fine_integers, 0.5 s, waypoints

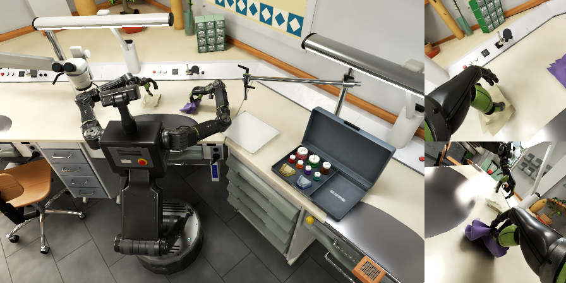R 570 -211 68, 7 41 -91, 14 90 42, 0, tips 18 47 121, 25 59 125, 2 50 122, -10 43 56, -22 41 51. L 621 71 115, 7 -29 -96, -96 24 -14, 52, tips 15 -14 125, 24 -80 126, 6 -81 125, -10 -40 66, -22 -39 59. Base. Camera -938 -536 1235, 69 10 -71, 8 -99 -6
57024,-21073,6830,2367,30253,6638,0,1811,4675,12148,2497,5920,12550,188,5010,12227,-1045,4260,5623,-2217,4139,5060,62121,7078,11485,18196,-23749,4122,5183,1479,-1359,12479,2394,-8032,12572,621,-8052,12543,-973,-3972,6577,-2161,-3911,5942,0,0,0

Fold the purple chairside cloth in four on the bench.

57035,-23260,5421,2241,30528,5673,0,2012,7202,10727,2035,3983,11733,488,4127,11667,-1063,4276,5616,-2185,4140,5045,62116,7092,11487,18194,-23743,4127,5182,1465,-1337,12478,2391,-8053,12573,617,-8063,12542,-978,-3984,6538,-2128,-3921,5908,-18,1,0
